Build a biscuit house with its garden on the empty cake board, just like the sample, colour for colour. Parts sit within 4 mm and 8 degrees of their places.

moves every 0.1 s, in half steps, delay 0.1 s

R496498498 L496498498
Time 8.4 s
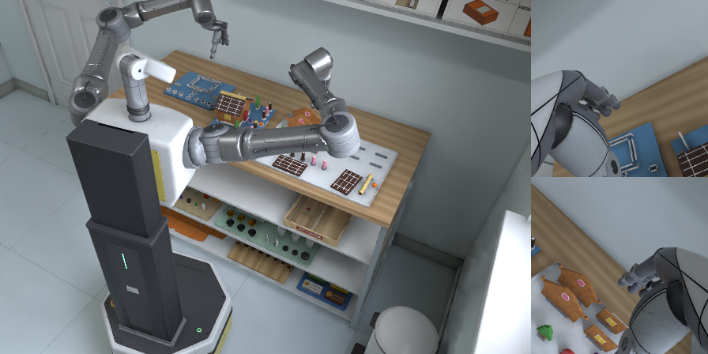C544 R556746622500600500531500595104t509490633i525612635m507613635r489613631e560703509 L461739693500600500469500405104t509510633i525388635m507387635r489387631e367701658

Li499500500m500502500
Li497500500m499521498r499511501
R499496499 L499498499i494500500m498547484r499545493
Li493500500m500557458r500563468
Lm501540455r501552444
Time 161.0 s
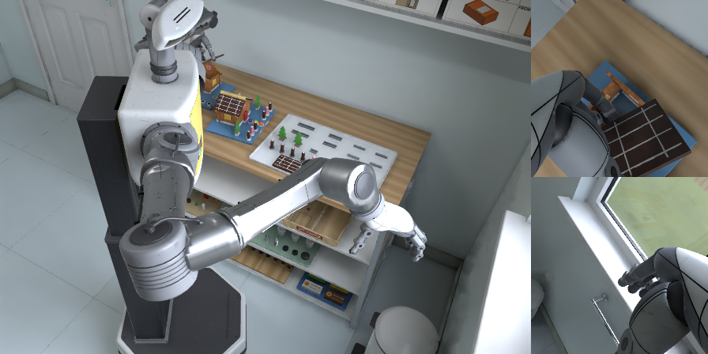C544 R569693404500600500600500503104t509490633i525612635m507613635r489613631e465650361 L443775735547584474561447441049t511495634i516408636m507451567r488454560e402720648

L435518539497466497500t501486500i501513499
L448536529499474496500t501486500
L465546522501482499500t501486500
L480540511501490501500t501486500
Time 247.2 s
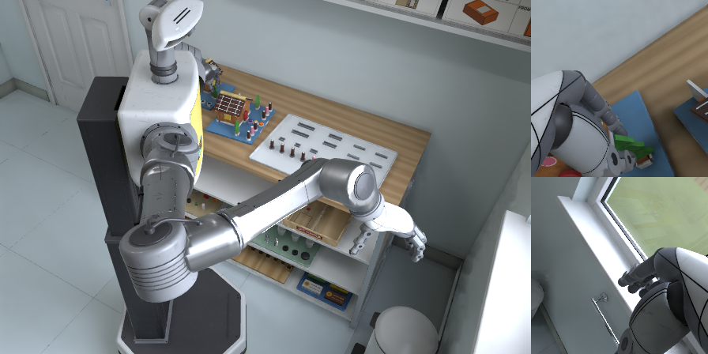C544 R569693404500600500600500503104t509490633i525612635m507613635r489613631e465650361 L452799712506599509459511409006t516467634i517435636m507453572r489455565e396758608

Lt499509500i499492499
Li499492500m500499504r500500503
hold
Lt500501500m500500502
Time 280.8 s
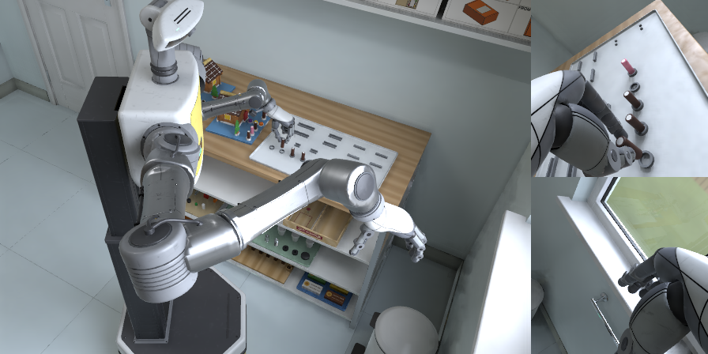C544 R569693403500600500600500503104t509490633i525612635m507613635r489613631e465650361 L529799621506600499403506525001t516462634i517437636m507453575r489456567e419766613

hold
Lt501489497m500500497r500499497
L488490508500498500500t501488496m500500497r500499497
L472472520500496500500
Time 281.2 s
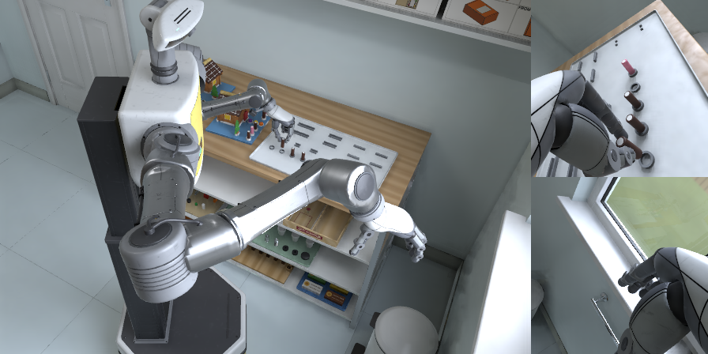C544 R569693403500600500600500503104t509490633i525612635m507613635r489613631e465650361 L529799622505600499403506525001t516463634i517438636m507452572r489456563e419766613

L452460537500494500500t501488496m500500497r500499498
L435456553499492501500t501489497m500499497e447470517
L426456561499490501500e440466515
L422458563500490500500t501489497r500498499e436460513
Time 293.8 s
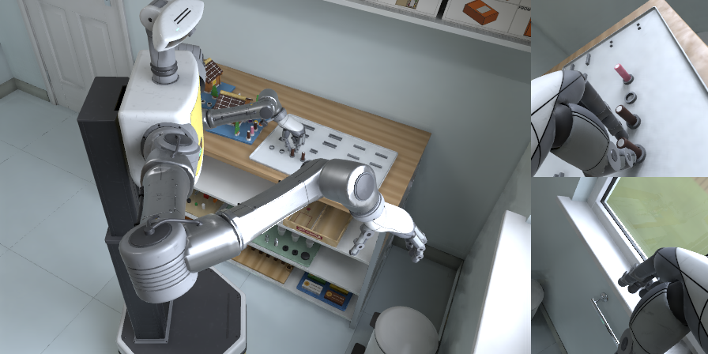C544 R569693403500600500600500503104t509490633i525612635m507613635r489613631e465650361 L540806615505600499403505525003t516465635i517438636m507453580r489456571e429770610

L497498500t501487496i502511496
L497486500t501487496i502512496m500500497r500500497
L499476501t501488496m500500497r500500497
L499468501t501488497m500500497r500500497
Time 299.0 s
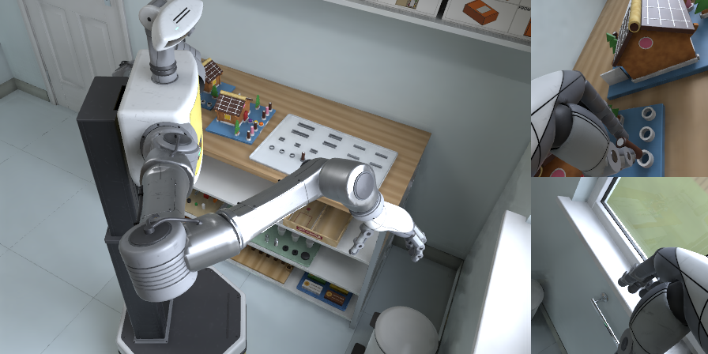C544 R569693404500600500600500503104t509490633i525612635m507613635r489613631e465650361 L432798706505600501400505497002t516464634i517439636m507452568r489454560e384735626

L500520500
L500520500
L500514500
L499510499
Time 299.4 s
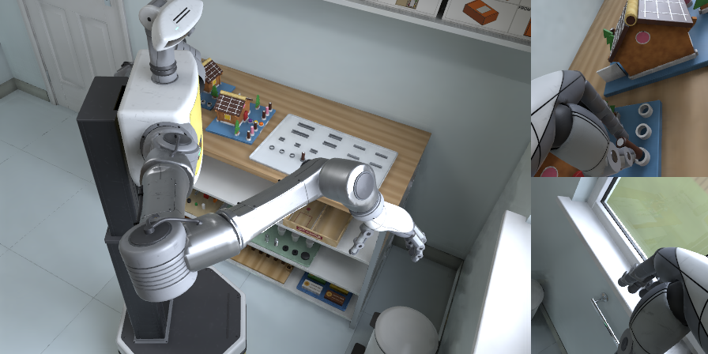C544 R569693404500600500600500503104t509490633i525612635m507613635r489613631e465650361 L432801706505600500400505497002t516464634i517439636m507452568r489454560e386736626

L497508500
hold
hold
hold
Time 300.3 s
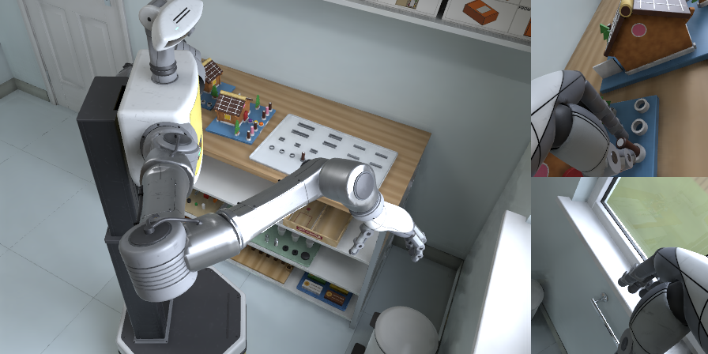C544 R569693404500600500600500503104t509490633i525612635m507613635r489613631e465650361 L432804706504600500400504497004t516465634i517438636m507452568r489454560e387737627

Lt500501500i500499500
Lt499505500i499495500m500500501
Lt499508500i499490499m500500502r500502505
Lt499508500i499489499m500501507
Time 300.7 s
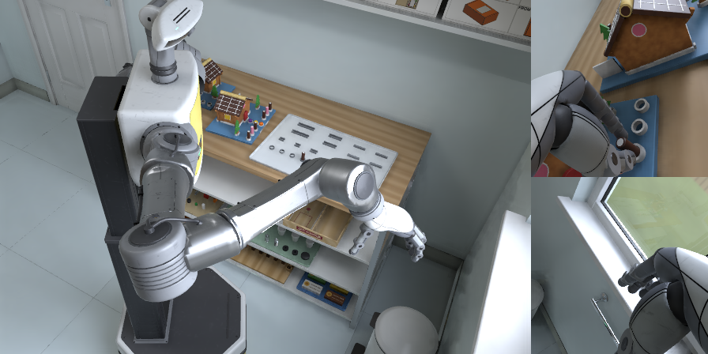C544 R569693404500600500600500503104t509490633i525612635m507613635r489613631e465650361 L432804706504600500400504497007t516467634i517436636m507452568r489454560e387737627

Lt499504500i499493500m500501505r500501506
Lt500501500m499501507r500501506
Lm499500506r500501505
L499494499t500499500
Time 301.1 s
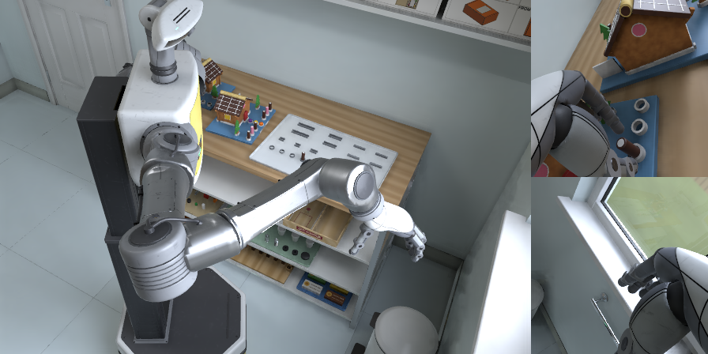C544 R569693404500600500600500503104t509490633i525612635m507613635r489613631e465650361 L432804706504600500400504497019t515474634i516425636m507453575r489456568e387737627

L499476499r500500502
L500454497m500500501r500500501
L507426493m500500501
L519408485500502500500
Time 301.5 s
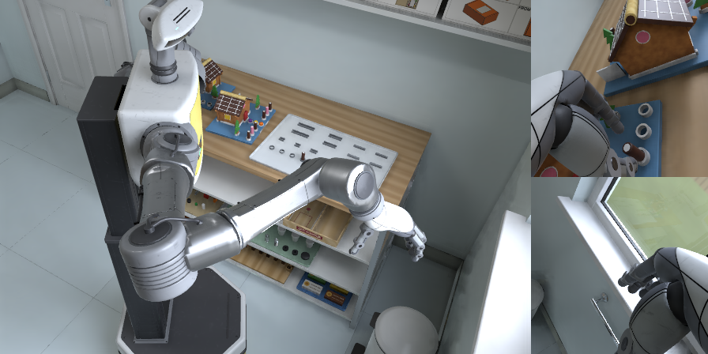C544 R569693404500600500600500503104t509490633i525612635m507613635r489613631e465650361 L432799706504600500400504497018t515473634i516424636m507453579r489457571e385735626

L541416465500506500500
L564432448500508500500
L576444440499508499500
L578452437499510499500
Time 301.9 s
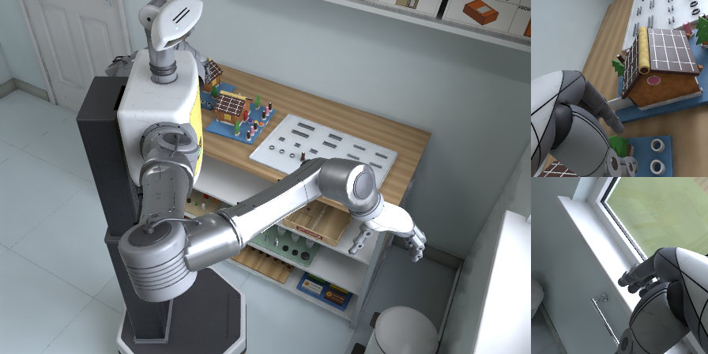C544 R569693404500600500600500503104t509490633i525612635m507613635r489613631e465650361 L441782699503600501400503500018t515473634i516425636m507453580r489457571e379731624

L581464435499510499500e504510496
L586478433497510497500
L587490432497510497500
L587496432499510499500
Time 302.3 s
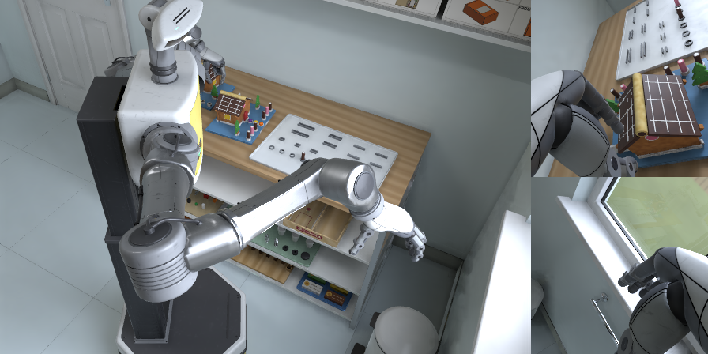C544 R569693404500600500600500503104t509490633i525612635m507613635r489613631e465650361 L459774685504600500400504507018t515473634i516425636m507453580r489457571e379732623

L587498432499510499500
L586498431499510499500
L586500431499510499500
L586502431500510497500e543532511
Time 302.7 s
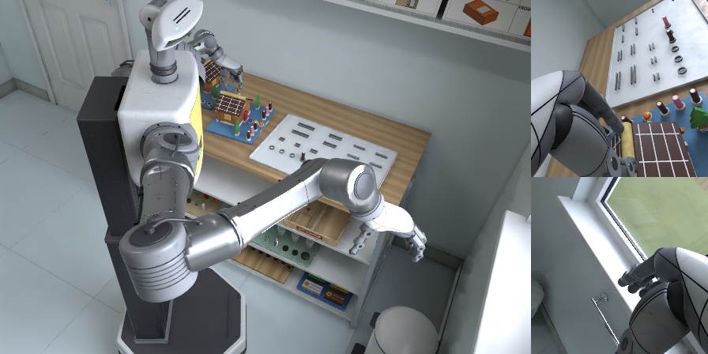C544 R569693404500600500600500503104t509490633i525612635m507613635r489613631e465650361 L478773670504600499401504514018t515473634i516425636m507453580r489457571e384736625

L584508432500510497500e549536509
L583514433499510499500e553536510
L584518432499510499500
L583522433500510497500
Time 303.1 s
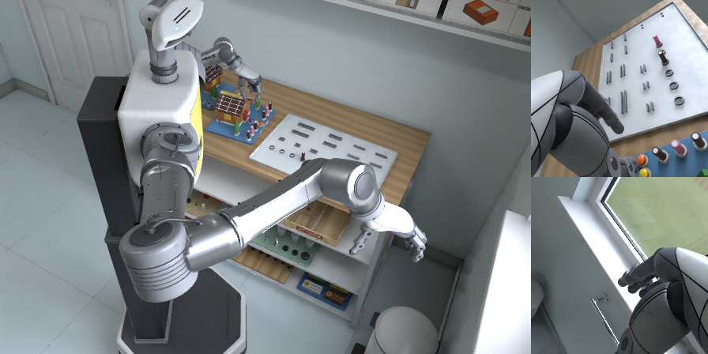C544 R569693404500600500600500503104t509490633i525612635m507613635r489613631e465650361 L497775656504600499402504522018t515473634i516425636m507453580r489457571e395743627

L583520433500510497500
L583520433499510499500
L583520433500510500500e576540500
L583520433501510499500
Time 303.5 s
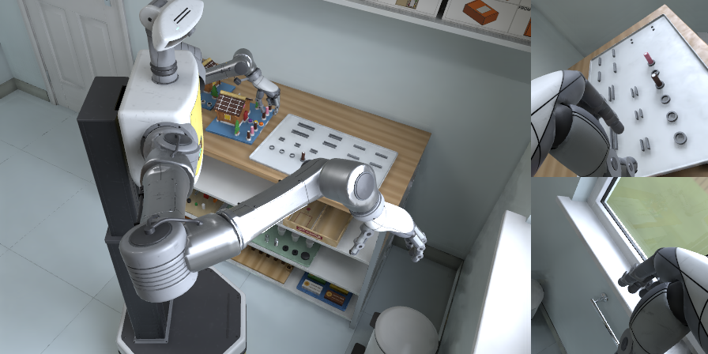C544 R569693404500600500600500503104t509490633i525612635m507613635r489613631e465650361 L516780641504600498404504529018t515473634i516425636m507453580r489457571e409751630

L583520433500510497500
L583520433500510497500
L583522433499508499500
L583520433499508499500e588530477
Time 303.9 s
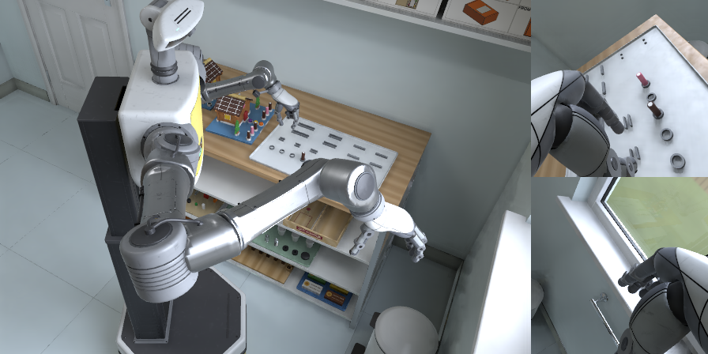C544 R569693404500600500600500503104t509490633i525612635m507613635r489613631e465650361 L535785626504600498407504536018t515473634i516425636m507453580r489457571e427758628

L584520435500510497500e587528473
L583520433500510497500e587522473
L583520433500510497500e587518470
L580522436500508497500
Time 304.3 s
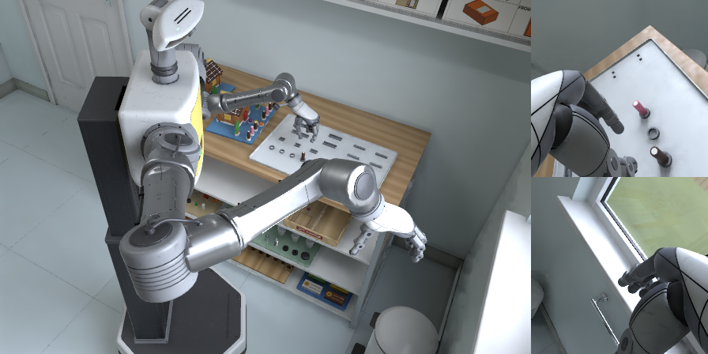C544 R569693404500600500600500503104t509490633i525612635m507613635r489613631e465650361 L553790612504600498410505543018t515473634i516425636m507453580r489457571e446764624

L568526444500508497500
L555530457500506500500
L533526474500504500500
L515518489500502497500
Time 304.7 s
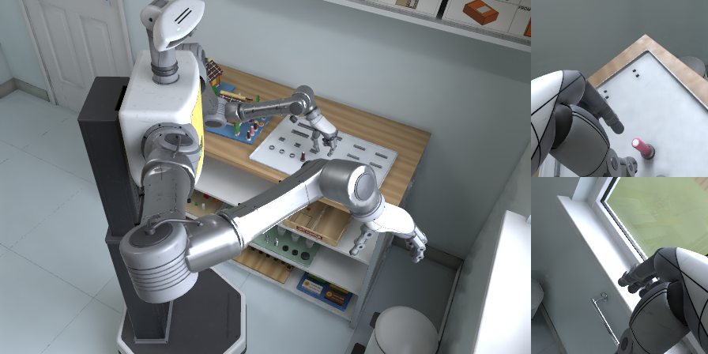C544 R569693403500600500600500503104t509490633i525612635m507613635r489613631e465650361 L569796599504600497413504548018t515473634i516425636m507453580r489457571e462766618

L501510499
hold
hold
hold
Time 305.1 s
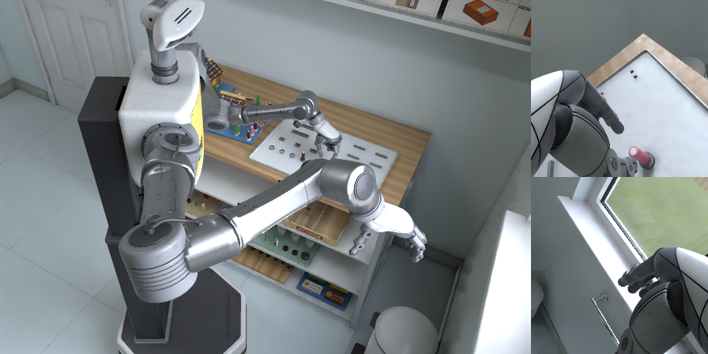C544 R569693403500600500600500503104t509490633i525612635m507613635r489613631e464650361 L571799598505600498413505549018t515473634i516425636m507453580r489457571e463766616

hold
hold
hold
hold
L496516501
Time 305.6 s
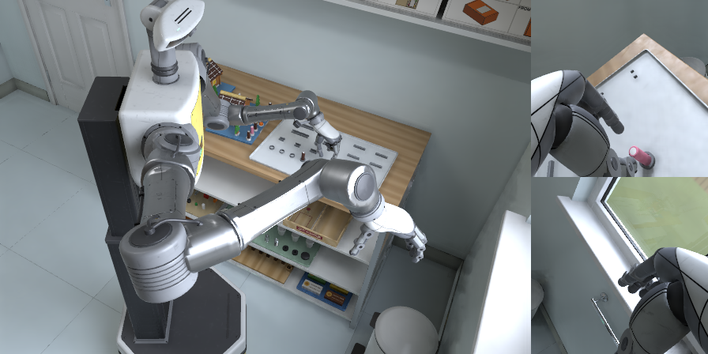C544 R569693403500600500600500503104t509490633i525612635m507613635r489613631e464650361 L571799598505600498413505549018t515473634i516425636m507453580r489457571e463766616

L496532501
L496532501
L499522501
L499512501
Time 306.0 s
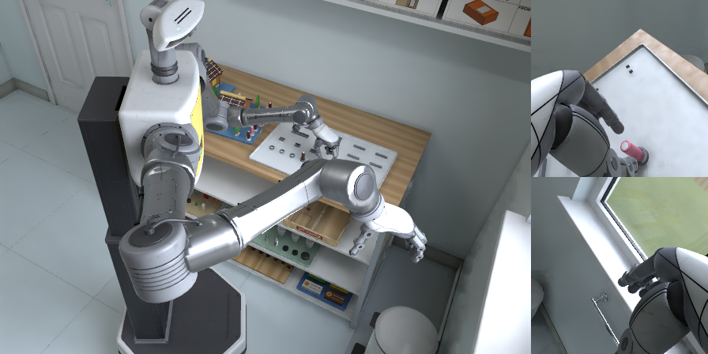C544 R569693403500600500600500503104t509490633i525612635m507613635r489613631e464650361 L571804598505600497413505549018t515473634i516425636m507453580r489457571e462767615

L499502501500500500500
hold
hold
Lt500497500i500505499
Lt501496500i501507499
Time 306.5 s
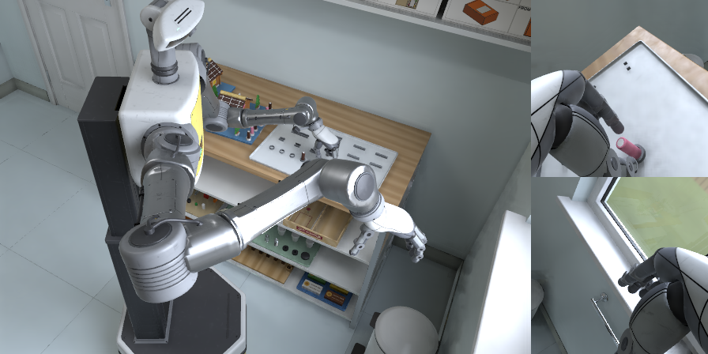C544 R569693403500600500600500503104t509490633i525612635m507613635r489613631e464650361 L571806598504600497413505549018t515473634i516425636m507453580r489457571e462767615

Lt500496500i500506500
Lt501496500i500504500
Li500504500
Lt500497500i500505500
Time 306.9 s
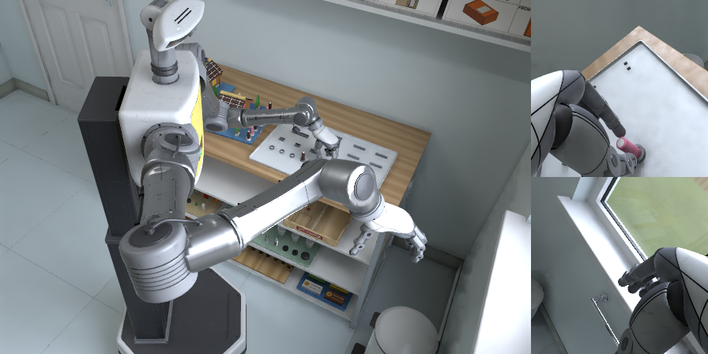C544 R569693403500600500600500503104t509490633i525612635m507613635r489613631e464650361 L571806598504600497413505549010t515469634i517431636m507453580r489457571e462767615

Lt500496500i500505500
Lt501496500i501505500
Lt501496500i501505500
Lt500499499i500502499
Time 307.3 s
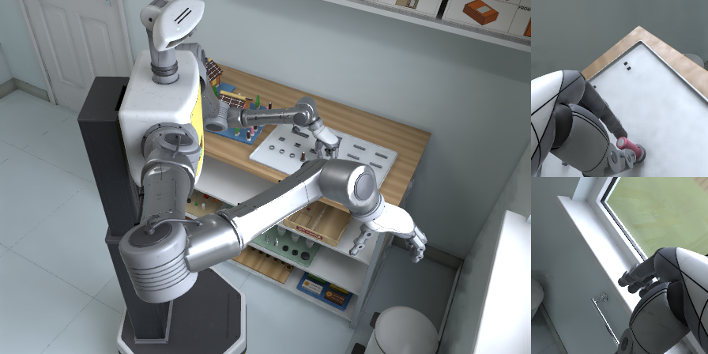C544 R569693403500600500600500503104t509490633i525612635m507613635r489613631e464650361 L571806598504600497413505549004t516465634i517436636m507453580r489457571e462767615

Lt500495499i500506498m500500499r500500499
Lt501490497i502509496m500500496r500500497
L497494500t501488496i502510496
L497484500t501488497i502510497m500500497r500500497
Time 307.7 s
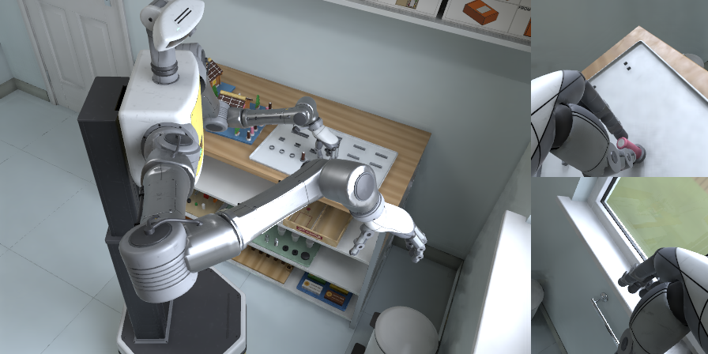C544 R569693403500600500600500503104t509490633i525612635m507613635r489613631e464650361 L571806598504600497413505549002t516464634i517438635m507453579r489457570e462767615

L497474503t501489497m500500497r500500497
L499468501t501489497i501511497m500500497r500500497
L499474501t501490497m500500497r500500497
Lt501489497m500500497r500499497
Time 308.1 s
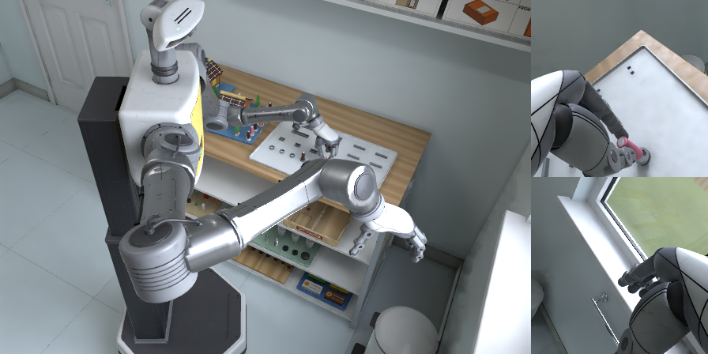C544 R569693403500600500600500503104t509490633i525612635m507613635r489613631e464650361 L571801598505600498413505549002t516463634i518438636m507453574r489457566e462767616

hold
Lt501489497i502511496m500500497r500499497
hold
L488488508500498500500t501489497m500500497r500499498
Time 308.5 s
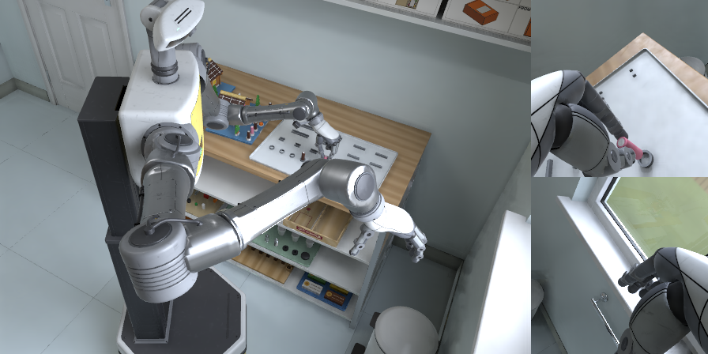C544 R569693403500600500600500503104t509490633i525612635m507613635r489613631e464650361 L571799598504600497413505549002t516463634i517438636m507452571r489455563e463766616

L470470523500494500500e478500509
L449456539500492500500e460496519
L432448553499490501500t501488496m500499499r499499499
L422452563499486501500
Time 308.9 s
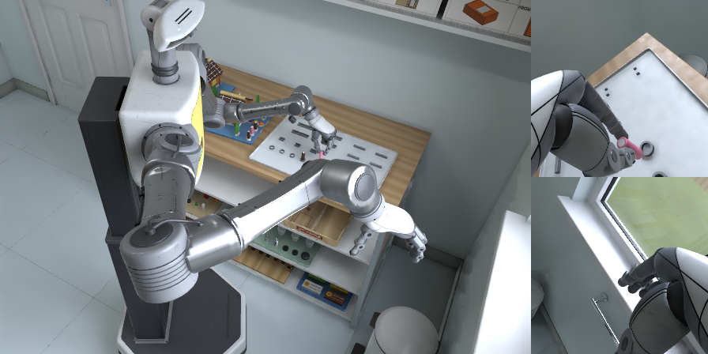C544 R569693403500600500600500503104t509490633i525612635m507613635r489613631e464650361 L565794602505600498411505546002t516464634i517439635m507452568r489454561e457766619

L417462567500486500500
L416470568500486500500
L413472568499486501500e417482517
L413474568499486501500e418482511
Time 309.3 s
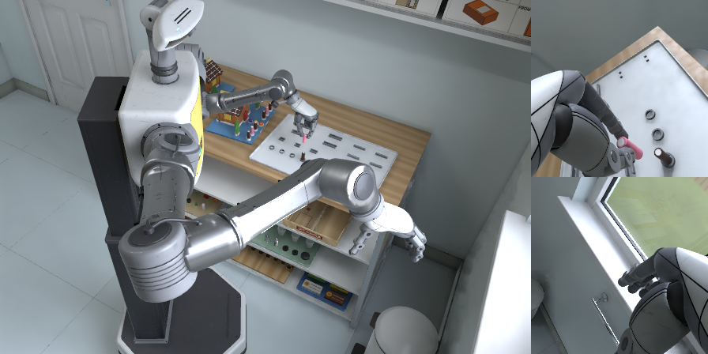C544 R569693404500600500600500503104t509490633i525612635m507613635r489613631e465650361 L548785616505600498407506536002t516463634i517438636m507451568r488454560e440762625

L411474569499484501500
L413474571499484501500
L414474569500486503500
L413474568501486501500
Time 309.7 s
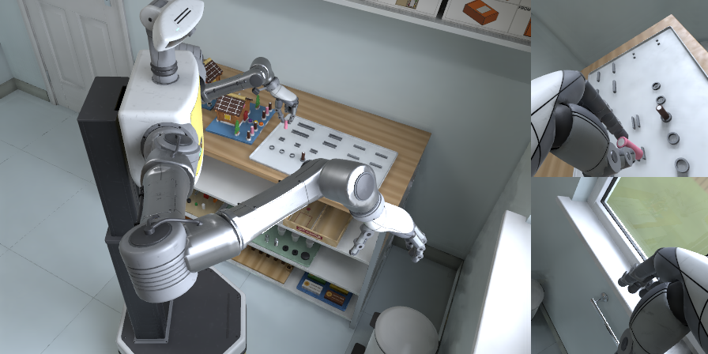C544 R569693404500600500600500503104t509490633i525612635m507613635r489613631e465650361 L529779631506600498403506525002t516463634i517438636m507451568r488454560e421758627

L413474568500484500500e427472495
L413474568500484500500e431472491
L413474568499486501500e435468492
L414474569499486501500
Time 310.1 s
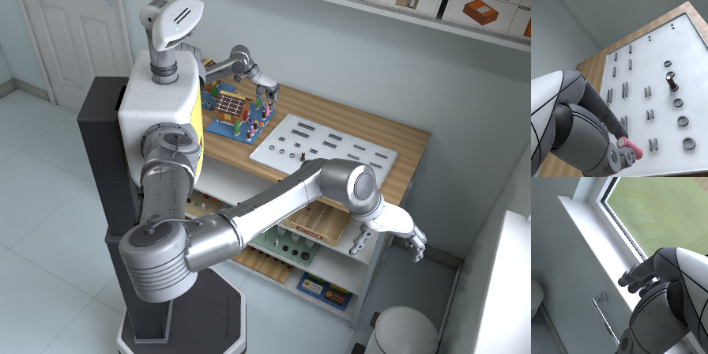C544 R569693404500600500600500503104t509490633i525612635m507613635r489613631e465650361 L511774645506600498401506514002t516463634i517438636m507451568r488454560e404751626

L414474569501484501500
L413478568501484501500
L413482568500486500500
L413488568500486500500
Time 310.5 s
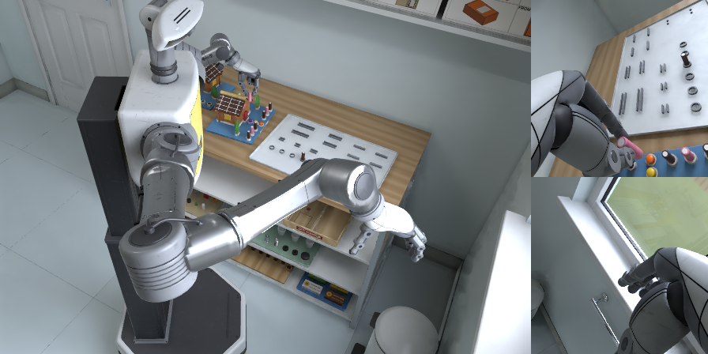C544 R569693404500600500600500503104t509490633i525612635m507613635r489613631e465650361 L492769660506600499400506503002t516463634i517438636m507451568r488454560e391743624

L411494569499484501500e462478483
L411498569499484501500e468482483
L411500569501484501500
L413506568501484501500
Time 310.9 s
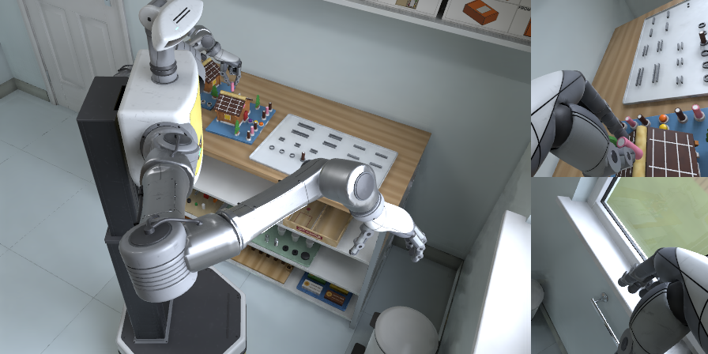C544 R569693404500600500600500503104t509490633i525612635m507613635r489613631e465650361 L473767675506600498401506492002t516463634i517438636m507451568r488454560e382738620

L414518567500486500500
L417536564500486500500
L426554558501486501500
L432568553501488501500
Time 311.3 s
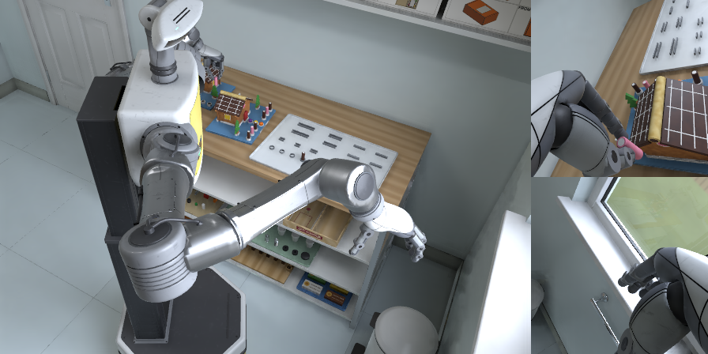C544 R569693404500600500600500503104t509490633i525612635m507613635r489613631e465650361 L455771690507600499402506481002t516463634i517438636m507451568r488454560e378735618

L435576550501488501500
L448578541501490501500
L468580524501494501500
L485568511
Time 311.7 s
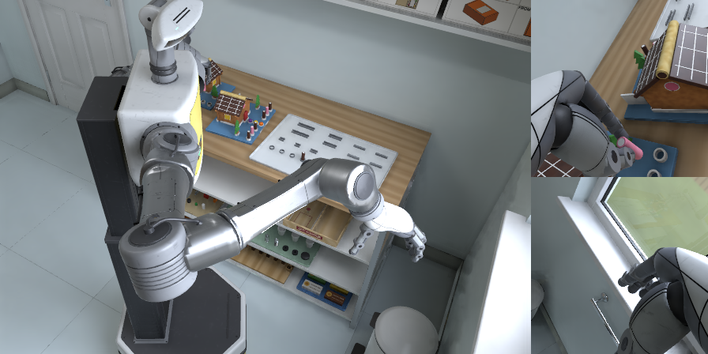C544 R569693404500600500600500503104t509490633i525612635m507613635r489613631e465650361 L441787701507600499404506472002t516463634i517438636m507451568r488454560e379738617

L497544503
L501522499
L501508499
hold
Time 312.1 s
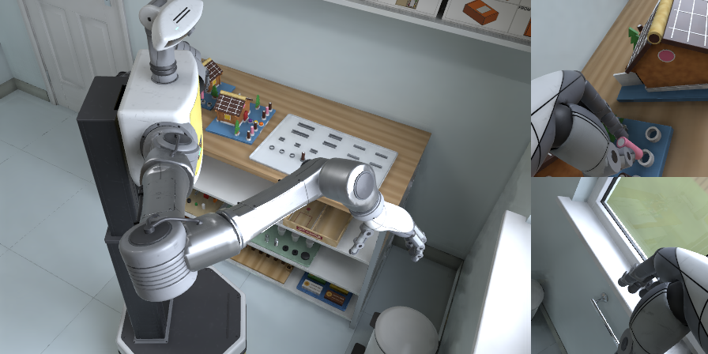C544 R569693404500600500600500503104t509490633i525612635m507613635r489613631e465650361 L439797702506600500404506471002t516463634i517438636m507451568r488454560e382741617

hold
hold
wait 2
L500498497
hold
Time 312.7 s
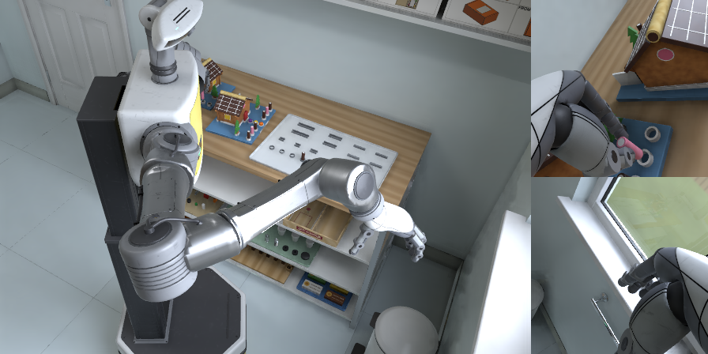C544 R569693404500600500600500503104t509490633i525612635m507613635r489613631e465650361 L439798702506600500404506471002t516463634i517438636m507451568r488454560e383742617

hold
hold
L500512500
L500524500503500500500
L500524500
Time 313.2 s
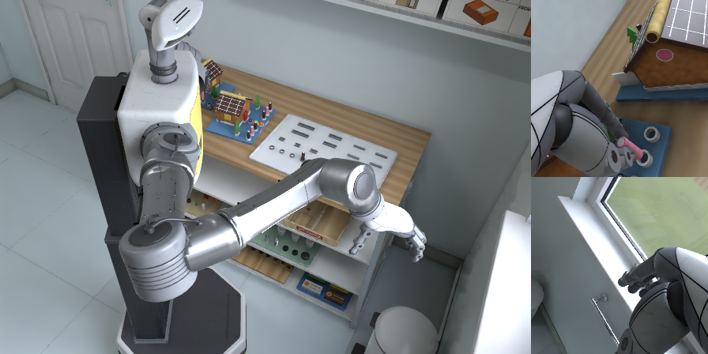C544 R569693404500600500600500503104t509490633i525612635m507613635r489613631e465650361 L439799702506600500404506471002t516463634i517438636m507451568r488454560e383742617

L497516500
Le506508497
L499500499
hold
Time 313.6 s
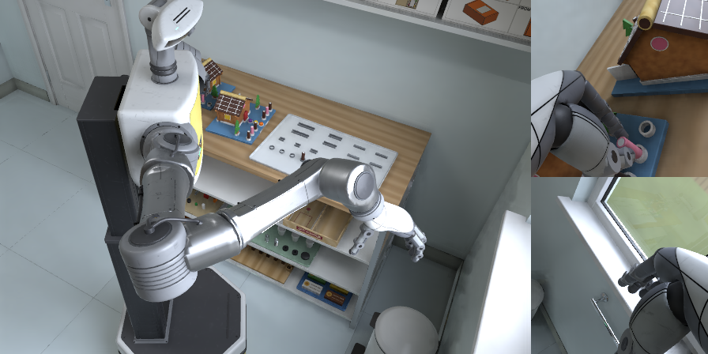C544 R569693404500600500600500503104t509490633i525612635m507613635r489613631e465650361 L439802702506600501404506471002t516463634i517438636m507451568r488454560e384744616

hold
L500504500t501492498i501508497
L500508500t500497499i500503499
Lt500501500i500499500
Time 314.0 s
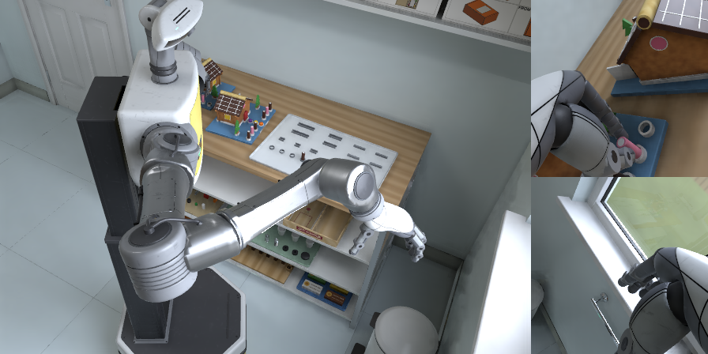C544 R569693404500600500600500503104t509490633i525612635m507613635r489613631e465650361 L440803702506600501404506471003t516464634i517438635m507451568r488454560e385744616

hold
Lt500501500i500499500
hold
Lt500503500i500497500
Lt499506500i499492500m500501503r500501503
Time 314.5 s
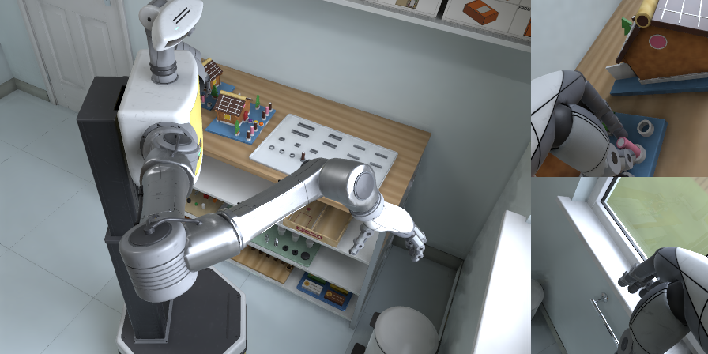C544 R569693404500600500600500503104t509490633i525612635m507613635r489613631e465650361 L440804702506600501404506471005t516465634i517436636m507451568r488454560e385745616

Lt499509500i499490500m500500505r500501505
Lt499506500m500501508r500501507
Lt500502500m500500505r501501506
Lm500499504r501501505
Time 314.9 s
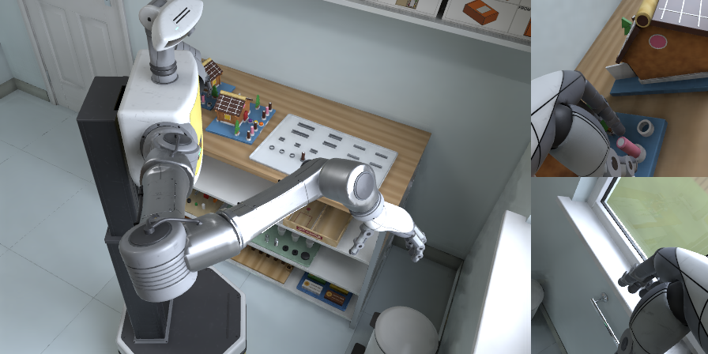C544 R569693404500600500600500503104t509490633i525612635m507613635r489613631e465650361 L440804702506600501404506471018t515473634i516427636m507452573r488455565e385745616

L497496500m500500502r501501504
L497480500m500500502
L500458500m500500502
L503428497m500500502
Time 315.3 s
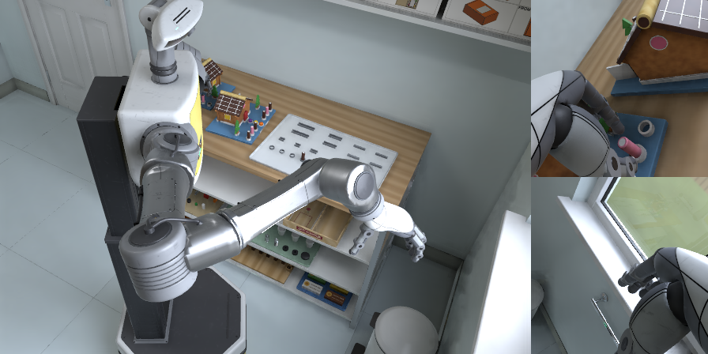C544 R569693404500600500600500503104t509490633i525612635m507613635r489613631e465650361 L439802702506600501404506471018t515473634i516425636m507452577r490456571e384744616

L506408492
L526410475499506499500m500501502
L548424458499512499500
L564440445500514500500
